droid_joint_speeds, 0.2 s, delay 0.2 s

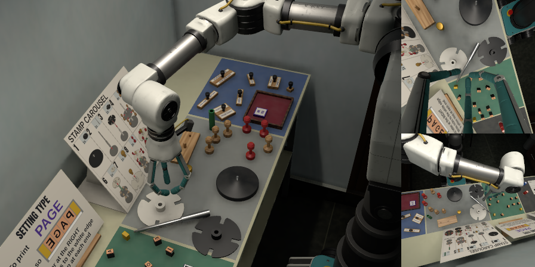R joints 92 4 -97 77 -91 83 124, 507 141 156, 0 -1 -100, -61 79 -1, 18, tips 0 -29 199, 7 4 200, -7 4 199. Torso joints 308. Base. Camera 74 830 1140, 31 -64 -70, -92 -40 -4

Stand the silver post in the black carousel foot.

[-0.25, -0.40, -0.12, -0.78, -0.13, -0.16, -0.32, 0.90, 0.000, 0.000, 0.000, 0.000, 0.000, 0.000, 0.000, 0.000, 0.000, 0.000, 0.000, 0.000, 0.00]
